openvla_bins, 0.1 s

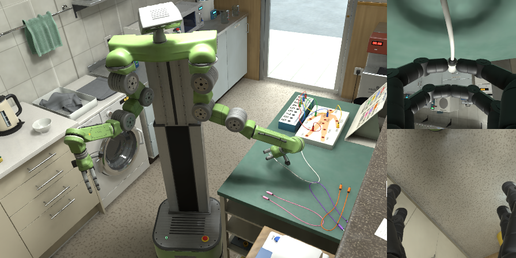R -484 239 1647, 12 80 59, 39 50 -77, 126, tips 18 -74 147, 18 74 147, -18 74 147, -18 -74 147. L 423 134 1923, -27 23 93, -88 34 -34, 6, tips 19 11 130, 18 -11 130, -18 -6 130, -18 6 129. Base. Camera 2111, -9 -81 -57

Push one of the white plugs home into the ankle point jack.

128 128 128 128 128 128 255 128 128 128 128 128 128 128 128 128 128 128 128 130 119 121 128 130 128 0 128 128 128 128 128 128 128 128 128 128 128 128 128 128 128
